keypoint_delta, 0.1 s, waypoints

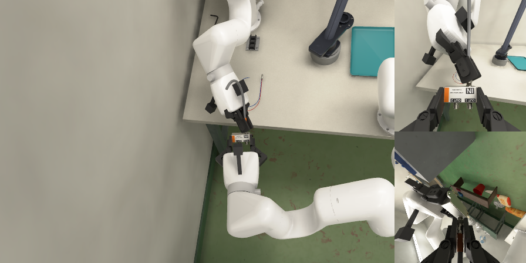R -64 1050 425, 36 48 -80, 50 63 59, 10. L -78 1074 370, 1 27 96, 100 0 -1, 54. Camera 1247, -18 92 36, 98 19 0

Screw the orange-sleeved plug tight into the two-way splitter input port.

R499500500505507506495494494 L500499500491501499509502499
